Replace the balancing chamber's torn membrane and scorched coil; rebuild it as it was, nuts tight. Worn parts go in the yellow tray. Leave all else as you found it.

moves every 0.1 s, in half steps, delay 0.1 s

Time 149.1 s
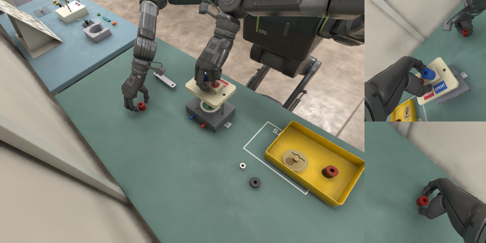C556 R443647372500600500427500432036t515521624i523572625m506573625r490540566l478539559e467585467 L512611360506599492573501569032t515477624i524429625m507429625r490457556l478459551e591548334

hold
L503510500
L503526500
L503544500
L503554500
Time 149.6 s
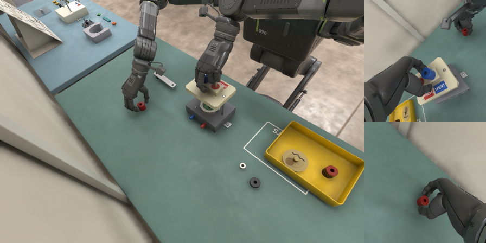C556 R443647372500600500427500431036t515521624i523572625m506573625r490540566l478539559e467585467 L512615360506599492573501569032t515477624i524429625m507429625r490457556l478459551e589550333

L504560499
L504558499
L503548500
L503538500
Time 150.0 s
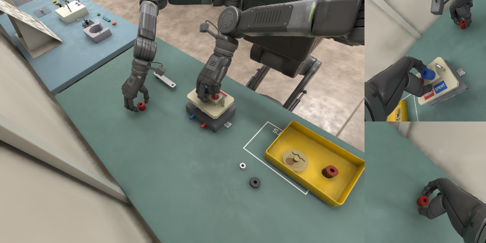C556 R443647372500600500427500431036t515521624i523572625m506573625r490540566l478539559e467585467 L512628360506599492573501569032t516477624i524429625m507429625r490457556l478459551e585556332

L503524500e492508499
L503514500e494502502
L503504500
hold
